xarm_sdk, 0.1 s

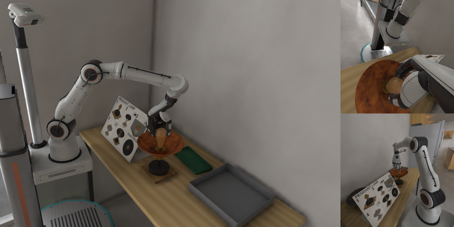R 516 -256 256, 15 -18 -97, -60 76 -24, 54, tips 21 27 176, 34 102 178, 9 103 177, -14 57 87, -30 57 78. Camera -58 -1252 905, 48 77 -42, 86 -50 8
arm.set_servo_cartesian([515.8, -256.3, 256.5, -166.4, 0.0, -141.6])
arm.set_gripper_position(336)
arm.move_thumb(21.5, 27.0, 176.4)
arm.move_index(33.9, 101.8, 177.9)
arm.move_middle(8.6, 102.6, 177.5)
arm.move_ring(-13.7, 57.3, 87.2)
arm.move_little(-29.5, 56.8, 78.4)

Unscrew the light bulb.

arm.set_servo_cartesian([514.8, -256.4, 256.5, -167.0, -0.1, -119.6])
arm.set_gripper_position(243)
arm.move_thumb(22.5, 46.7, 172.8)
arm.move_index(32.8, 91.3, 176.1)
arm.move_middle(8.2, 93.2, 174.9)
arm.move_ring(-13.7, 58.3, 83.2)
arm.move_little(-29.5, 56.8, 75.4)
